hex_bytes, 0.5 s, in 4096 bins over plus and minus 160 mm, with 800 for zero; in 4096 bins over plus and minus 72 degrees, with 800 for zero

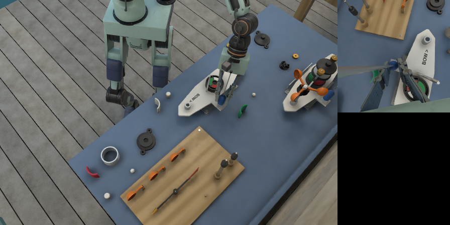R 207 900 547, -13 91 -39, -95 -1 30, 23. Base. Camera 1004, 0 88 47, 100 0 0

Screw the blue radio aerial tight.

8207D77F356C7F8D76E89800800800
